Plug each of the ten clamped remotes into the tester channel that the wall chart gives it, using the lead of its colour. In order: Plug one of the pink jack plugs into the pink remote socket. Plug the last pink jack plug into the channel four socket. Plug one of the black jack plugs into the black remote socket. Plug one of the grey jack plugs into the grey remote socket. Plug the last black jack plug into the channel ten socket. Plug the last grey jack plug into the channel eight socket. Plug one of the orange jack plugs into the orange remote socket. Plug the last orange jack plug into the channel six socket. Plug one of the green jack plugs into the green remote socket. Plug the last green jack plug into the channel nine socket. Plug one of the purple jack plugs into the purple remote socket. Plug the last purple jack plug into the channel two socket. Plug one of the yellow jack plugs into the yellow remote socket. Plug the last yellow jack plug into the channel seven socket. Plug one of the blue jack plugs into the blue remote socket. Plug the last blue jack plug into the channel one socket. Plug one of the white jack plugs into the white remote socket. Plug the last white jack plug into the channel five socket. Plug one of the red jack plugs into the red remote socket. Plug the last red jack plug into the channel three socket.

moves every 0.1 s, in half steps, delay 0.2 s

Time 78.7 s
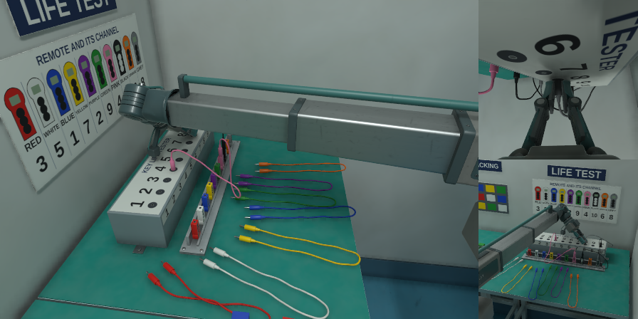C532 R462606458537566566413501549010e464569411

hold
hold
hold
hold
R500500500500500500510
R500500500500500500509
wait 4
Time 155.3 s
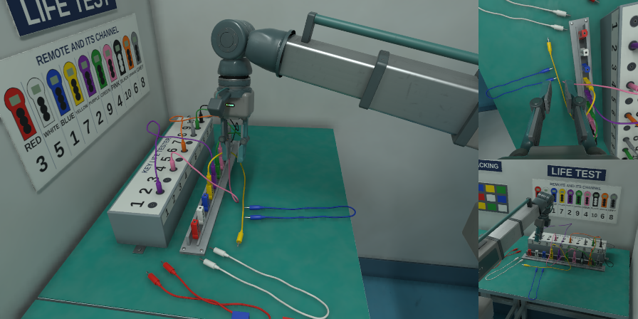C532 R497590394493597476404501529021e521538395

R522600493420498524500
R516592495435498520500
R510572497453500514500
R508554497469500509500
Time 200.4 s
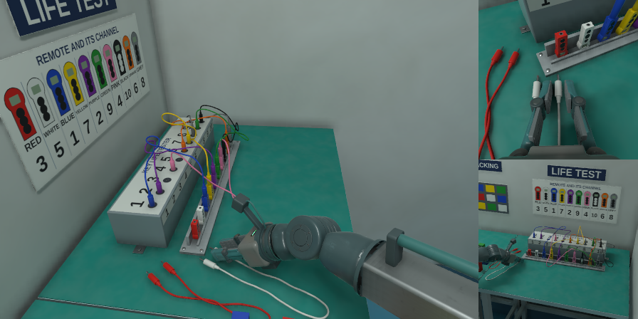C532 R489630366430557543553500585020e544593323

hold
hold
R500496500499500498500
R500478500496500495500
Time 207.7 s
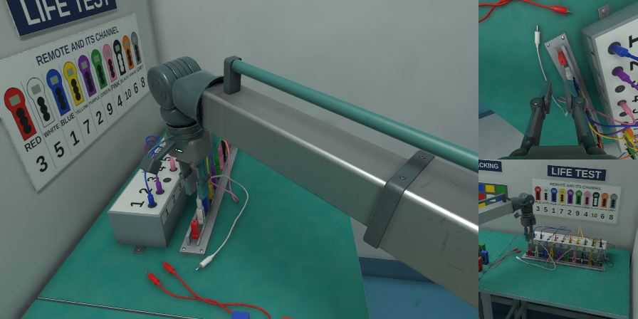C532 R478599379500600500416500554020e495545361

R548552484420508556500
R539556485430508551500
R531554488442506542500
R521548491456504531500
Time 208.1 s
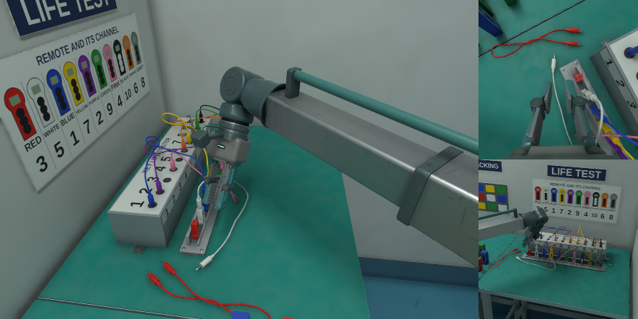C532 R487605376468584455418500558020e519559381

R512536493471504522500
R506522495
hold
R502502499498500501500
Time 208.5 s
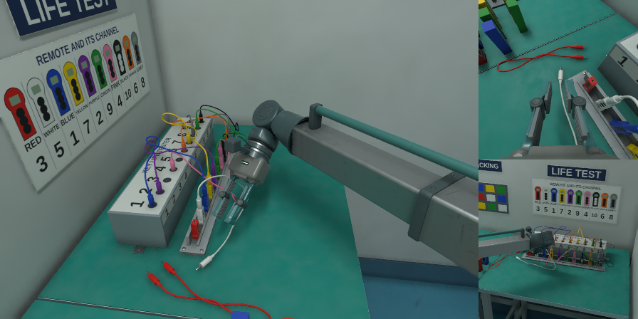C532 R491613374452560436420500560020e531578389

hold
hold
R484508482500494500500
R466516466500490500500
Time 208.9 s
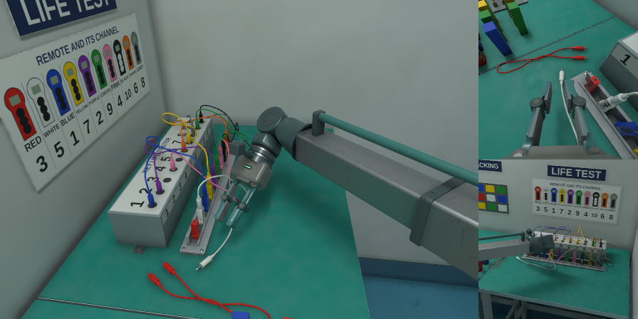C532 R492614374450557435421499561020e533581389

R448534449499482498500
R445550444499480498500
R455562454499480498500
R470566470500486500500
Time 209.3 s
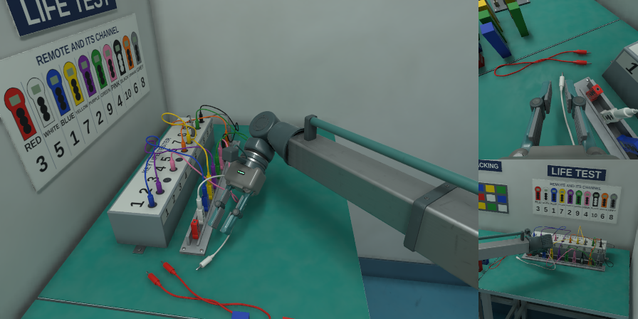C532 R487617369453557433418500557020e527583387

R487558487
R496548495
R500528500
hold
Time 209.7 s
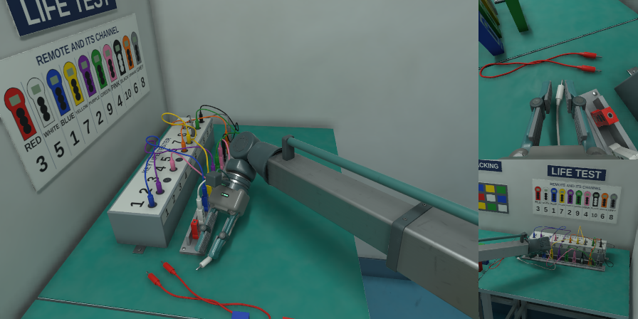C532 R481627363460557428413500549020e518592384

R500504500
hold
hold
R500502500502500499480
hold
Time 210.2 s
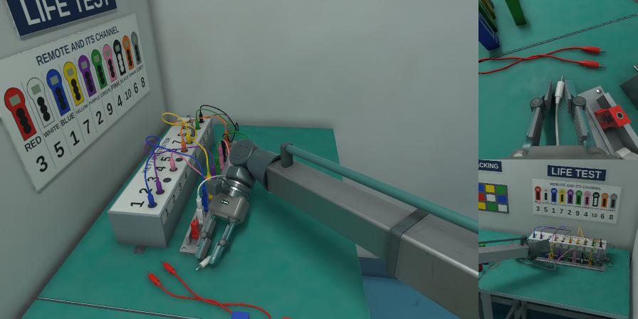C532 R481630363460557428413500549020e518595384

hold
hold
hold
hold
hold
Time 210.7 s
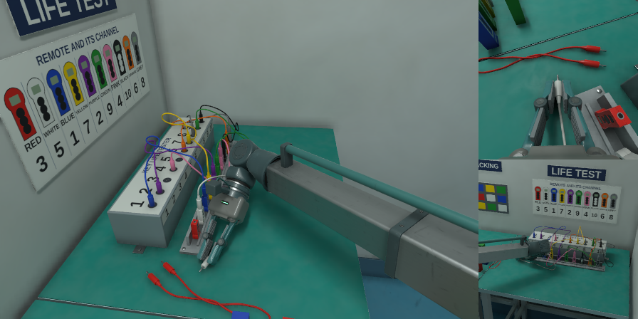C532 R481631363460557429413500549011e518595383

hold
R500486500
R500464500503500498500
R500432500512500493500
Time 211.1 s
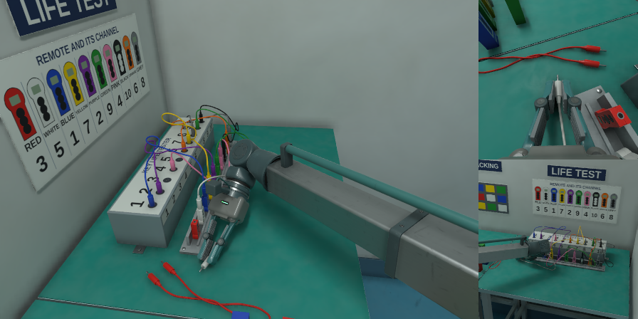C532 R481631363460557429413500549010e518595383

R499402498525500486500
R497376500539498478500
R497358502551496471500
R496348511564486469500
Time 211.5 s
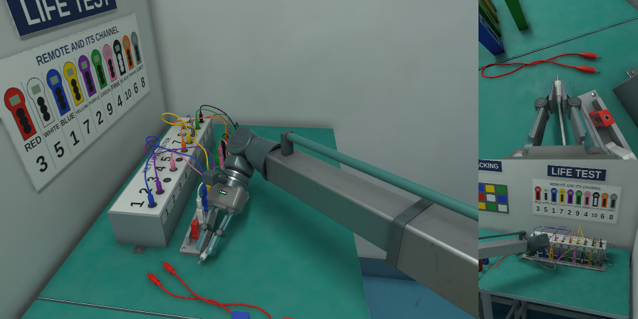C532 R481622363462563432413500549010e517584382

R493346523573472467500
R486360544578458468500
R475384567583450470500
R464414585586442477500
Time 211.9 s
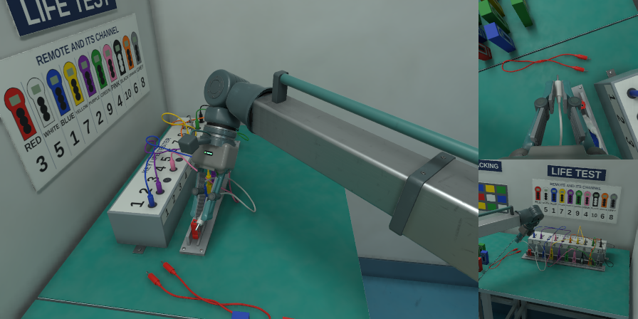C532 R481598364478587455410499543010e509551371

R457442596588436483500
R457464601587432492500
R459480607586430500500
R459492614580426509500
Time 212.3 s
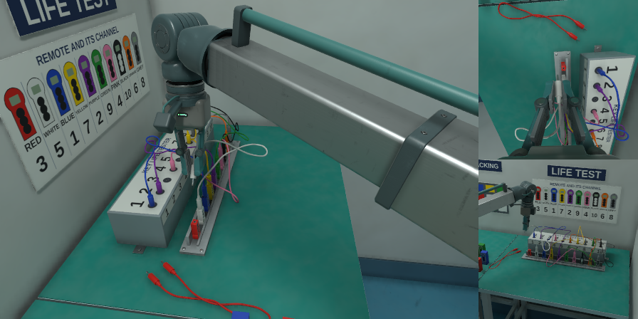C532 R476581377499600497401499514010e494529361

R460500626573422517500
R459506637559422518500
R456512647537426515500
R456532637519436508500
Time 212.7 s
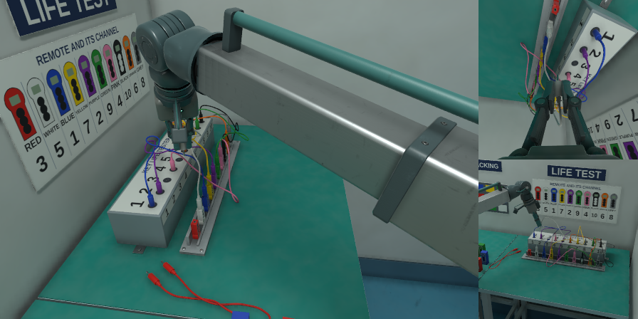C532 R469579395488591539404499473010e493531355

R462566612506448505500
R473590573502464503500
R486592538
R497580515
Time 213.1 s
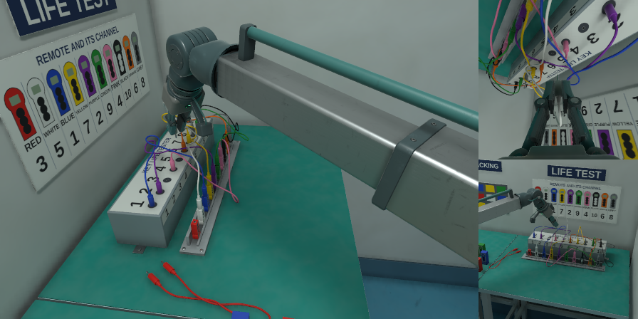C532 R462583417466583545421501439010e497539373

R499562506
R500548507
R502532516
R503520518
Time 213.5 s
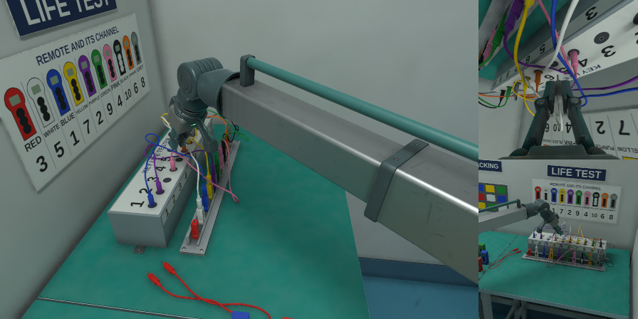C532 R460596422462582542426500432010e498551379

R503510513
hold
hold
hold
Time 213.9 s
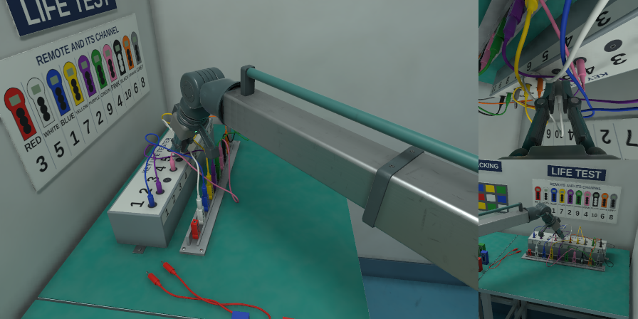C532 R461601424462582542426500432010e498555381

R500492500
R500484500
R501478502
R501480504
R503486510
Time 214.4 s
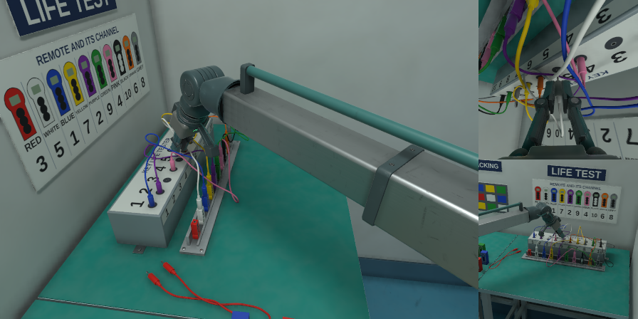C532 R461599424462582542426500432010e498554381

R503492513
R503498513
R500500507
hold
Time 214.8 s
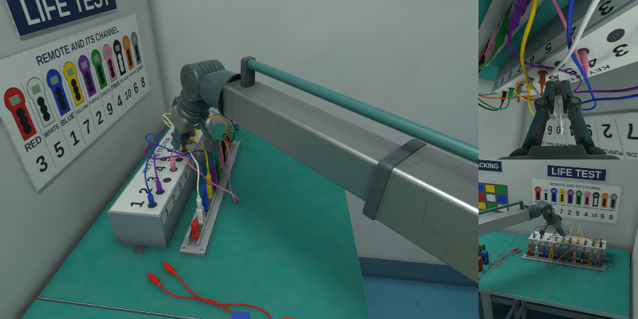C532 R461597426462582542426500432010e499552382

hold
R500508503
R498516504
R498524504
R498524501
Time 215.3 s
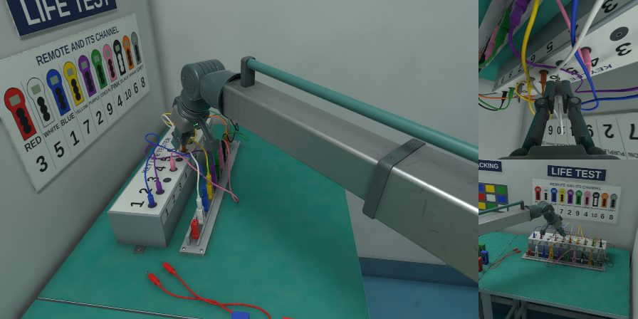C532 R461598426462582542426500432010e499552383

R498518491
R498510481
R497504470
R494500466
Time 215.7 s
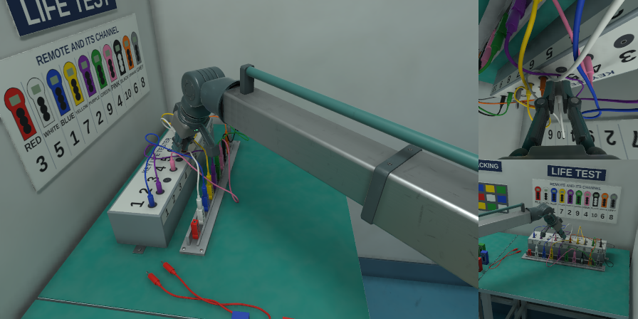C532 R461601426462582542426500432010e498555383

R495500471
hold
R500498500
R504496512
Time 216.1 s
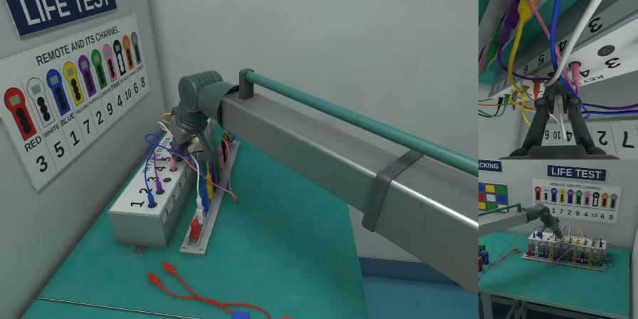C532 R460601421462582542426500432010e498556379

R505496519
R505498519
R503498513
hold
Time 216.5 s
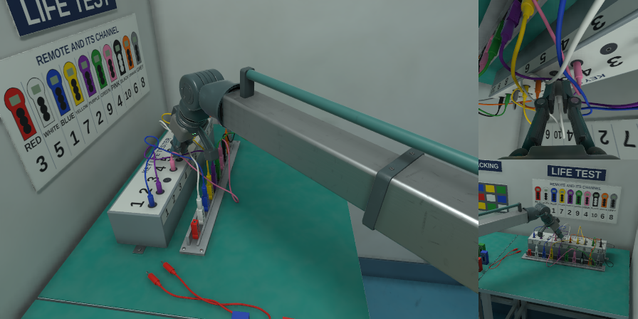C532 R461601423462582542426500432010e498556379

hold
hold
hold
R500498500500494500500
R501494502500488500500
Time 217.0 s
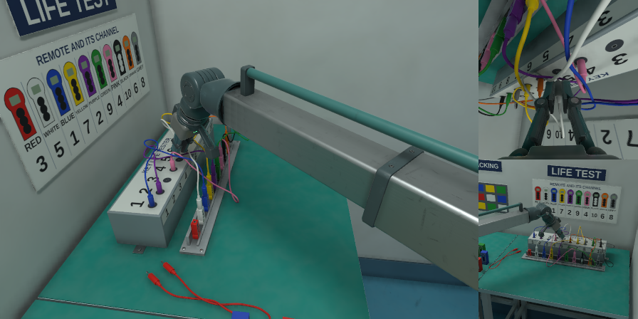C532 R461601424462582542426500432010e498555381

R502494503500476500500
R504494505500466500500
R502498506500458500500
R503498508500454500500
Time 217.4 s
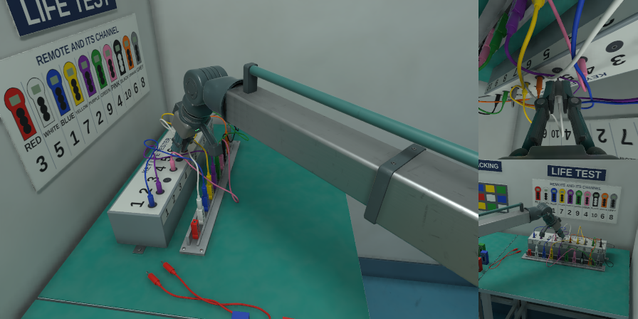C532 R461600424458582539432500427010e500555382

R503500508500452500500
R503502508500454500500
R503504508500458500500
R503504508498464501500
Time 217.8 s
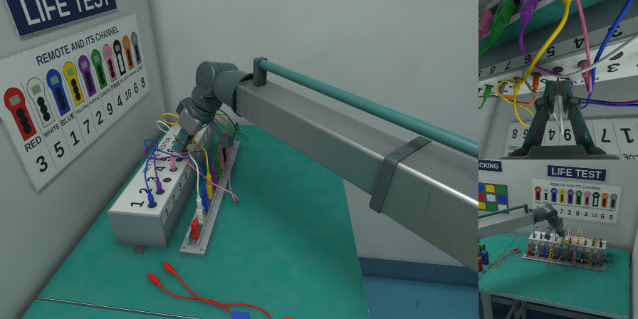C532 R461600425450582527453501412010e504554389

R502504506498472501500
R501502504500480500500
R501502502500488500500
hold
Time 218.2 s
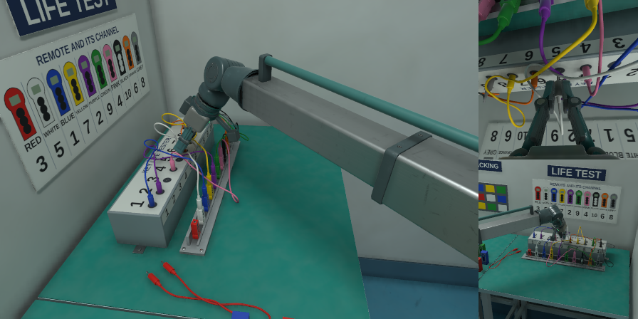C532 R462600427445582516472500404010e507555396

hold
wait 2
R500500497
R498502494
R498506494
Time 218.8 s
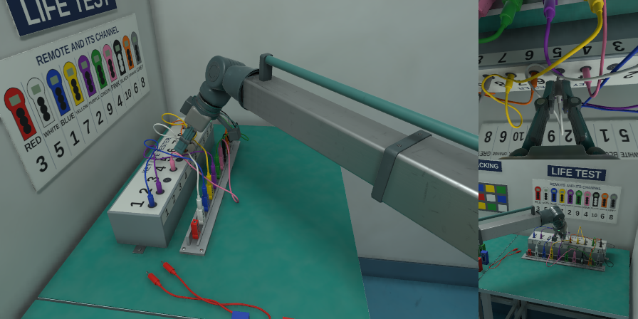C532 R462600427445582514475500403010e508555398

R499510496
R502512499
R500512500
R500512500
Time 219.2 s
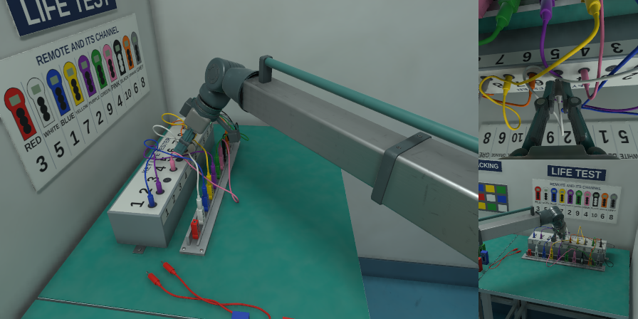C532 R462602426445582514475500403010e507556397

R500512500
R500516500
R502518499
R502516499
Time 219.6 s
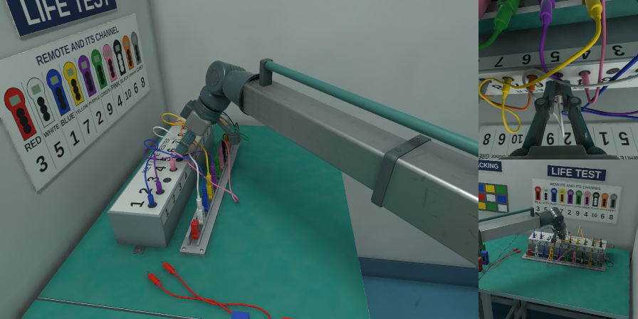C532 R462603426444582515475500403010e508557397

R502516499
R502518499
R502520499
R502524499
